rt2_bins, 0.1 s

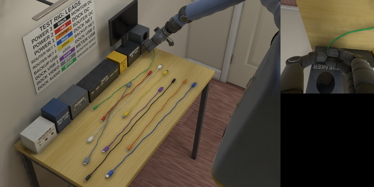R 913 -704 46, 61 3 -79, -5 100 0, 0, tips 0 -13 158, 15 8 158, -15 6 159. Base. Camera -13 810 1370, 39 -61 -69, -84 -55 0

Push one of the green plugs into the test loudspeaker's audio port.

0 126 127 128 128 128 128 255 128 127 128 128 129 128 128 128 128 128 128 128
